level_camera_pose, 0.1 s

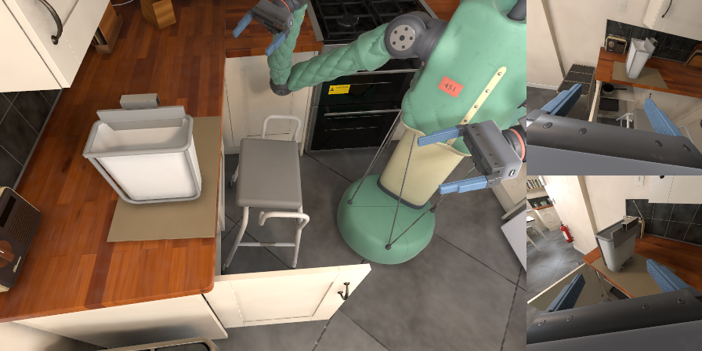R -34 479 811, -62 34 -71, -77 -10 63, 110. L 333 475 368, -93 35 -3, -2 3 100, 110. Camera 1731, -1 81 58, 100 1 0
R491620453438534429423490563110 L583619342407535497498503600110

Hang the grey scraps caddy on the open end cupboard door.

R486619441434538436428492569110
